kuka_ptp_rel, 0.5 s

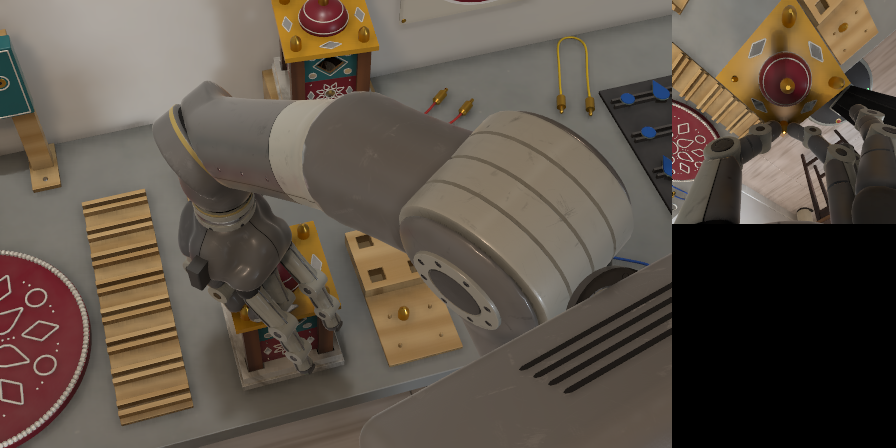R joints -67 14 -50 122 -4 61 142, 441 146 994, -4 -3 -100, -86 -51 5, 6, tips 0 -15 175, 30 94 176, 0 14 177, -30 94 176. Torso joints 740. Base. Camera -81 334 1931, 50 -29 -82, -49 -87 1

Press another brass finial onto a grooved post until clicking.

PTP_REL {A1 -0.13, A2 -0.25, A3 -0.09, A4 -0.09, A5 -0.33, A6 0.25, A7 0.14}
GRIP(0.0)
SET_thumb({thumb_x 0.0, thumb_y 6.9, thumb_z -3.9})
SET_middle({middle_x 0.0, middle_y -10.4, middle_z -7.2})
